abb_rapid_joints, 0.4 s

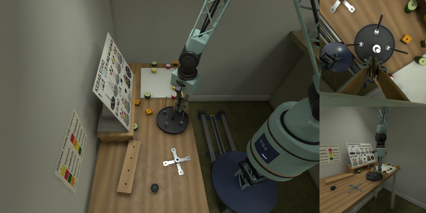R joints 34 37 131 0 12 -68, 499 -318 72, 0 0 -100, 57 -82 0, 3. Torso joints 158. Base. Camera 821 286 874, -20 -61 -77, -96 26 5
MoveAbsJ [34.1,36.6,131.2,-0.4,12.1,-68.2], vmax, fine, tool0;
g_MoveTo 3.3;
Set_torso [158.0];
Set_base [0.0,0.0,0.0];

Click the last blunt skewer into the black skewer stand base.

MoveAbsJ [34.1,37.8,131.2,-0.5,11.0,-68.1], vmax, fine, tool0;
g_MoveTo 0.0;
Set_base [0.1,0.2,0.0];
